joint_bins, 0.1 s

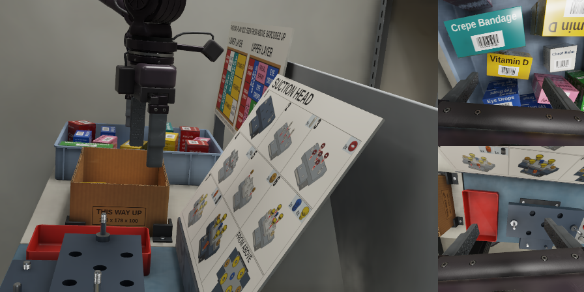R joints 110 73 -118 113 -79 2 129, 408 -347 221, 0 0 -100, 0 -100 0, 110. L joints 95 47 -124 71 -61 13 -89, 545 383 124, 0 0 -100, -43 -90 0, 108. Torso joints 830. Base. Camera 227 -1131 409, 34 91 -22, 94 -33 9

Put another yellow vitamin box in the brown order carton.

128 128 128 128 128 128 128 255 122 125 128 122 133 129 126 250 128 128 128 128
